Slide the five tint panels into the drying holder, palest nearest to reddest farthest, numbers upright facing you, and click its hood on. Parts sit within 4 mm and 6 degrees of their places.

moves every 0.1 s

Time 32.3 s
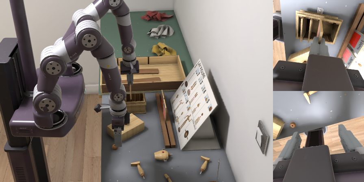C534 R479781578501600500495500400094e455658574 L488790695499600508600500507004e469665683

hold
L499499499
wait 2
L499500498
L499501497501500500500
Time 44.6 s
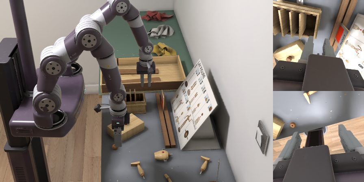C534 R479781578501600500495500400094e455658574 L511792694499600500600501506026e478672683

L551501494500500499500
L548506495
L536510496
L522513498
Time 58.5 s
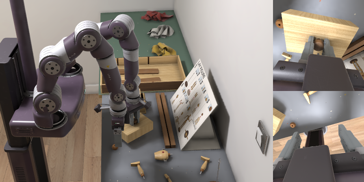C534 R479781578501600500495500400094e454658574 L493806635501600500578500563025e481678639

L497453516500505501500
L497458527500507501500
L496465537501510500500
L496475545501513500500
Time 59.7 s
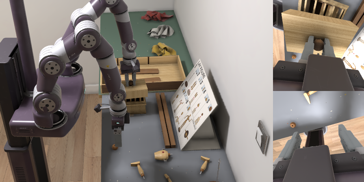C534 R479781578501600500495500400094e454658574 L489785685500600498599500516025e466661680

L497509527502508500500
L498506513501504500500
hold
hold
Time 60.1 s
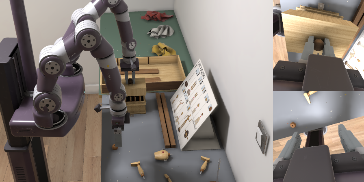C534 R479781578501600500494500400094e454658574 L488788695500600499600500506025e467663686

hold
hold
L500505498502500501500
L501512496504500502500
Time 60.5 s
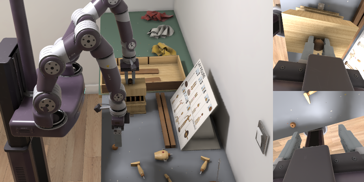C534 R479781578501600500495500400094e454658574 L488789695500600500600500506025e468664685

L502516495505500503500
L502515495505500503500
L501512496503500502500
L499509498
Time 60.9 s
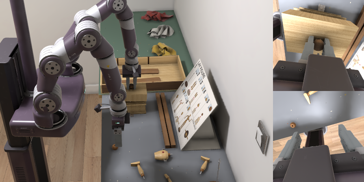C534 R479781578501600500495500400094e454658574 L489795693495600506600504506025e474670683

L498506499
L498503500
L497501501
L495500502
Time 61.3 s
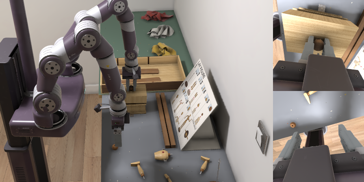C534 R479781578501600500495500400094e454658574 L489798693495600506600504506025e475672683

L495501503498500499500
L496503503496500497500
L497505502495500497500
L497505502496500498500
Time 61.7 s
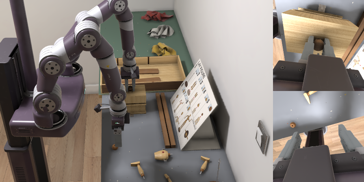C534 R479781578501600500495500400094e454658574 L488799695499600501600501506025e474673688

L498506502498500499500
L499506500
L499506499
L499507500
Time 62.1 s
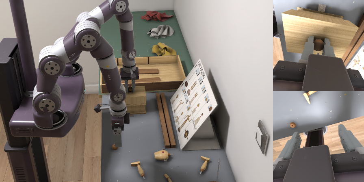C534 R479781577501600500494500400094e454658574 L488801695500600500600500506025e475674689

L499507500
L498506501
L498502501
L498498501
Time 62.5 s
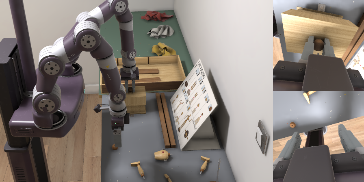C534 R479781577501600500495500400094e454659574 L488801694501600499600499506025e475674689

L498497501
hold
hold
hold
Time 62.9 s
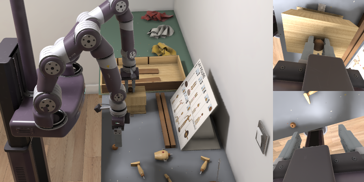C534 R479781578501600500494500400094e454658574 L488801694500600499600500506025e475674689

L499499500
hold
hold
hold
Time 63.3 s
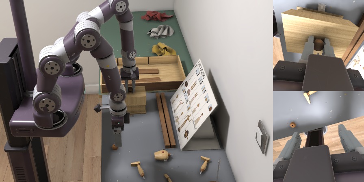C534 R479781578501600500495500400094e454658574 L488801694500600499600500506025e475674689

hold
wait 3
L499499500500500500535
hold
hold
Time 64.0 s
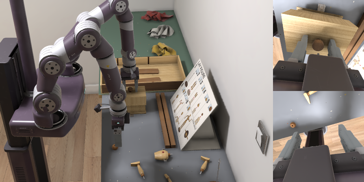C534 R479781578501600500495500400094e454658574 L488801695500600499600500506060e475674689

hold
hold
L499492499
L498480499
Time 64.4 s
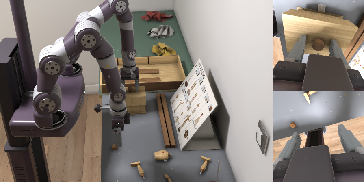C534 R479781578501600500495500400094e454658574 L488801695500600499600500506060e475673689

L495466498
L490456496500500500520
L486458494
L485468493
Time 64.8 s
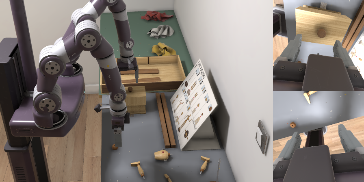C534 R479781578501600500495500400094e454658574 L485784693501600499600499506080e464660684

L489481494
L494492497
L498498499
hold
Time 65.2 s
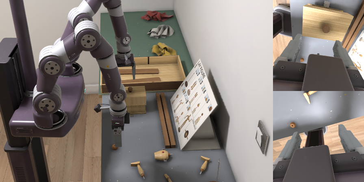C534 R479781578501600500495500400094e454658574 L482779692500600499600500506080e460656682

hold
hold
hold
hold
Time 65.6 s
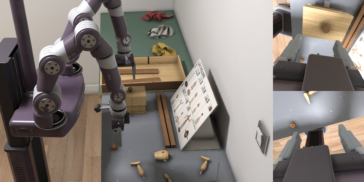C534 R479781578501600500495500400094e454658574 L482779692500600499600500506080e460656682

hold
hold
hold
hold
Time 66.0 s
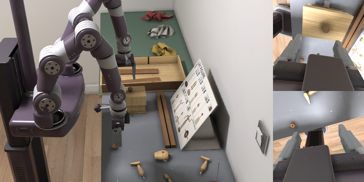C534 R479781578501600500495500400094e454658574 L482779692500600499600500506080e460656682

hold
hold
hold
hold
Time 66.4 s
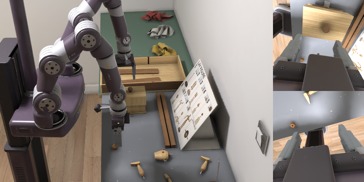C534 R479781578501600500495500400094e454658574 L482779692500600499600500506080e460656682

done
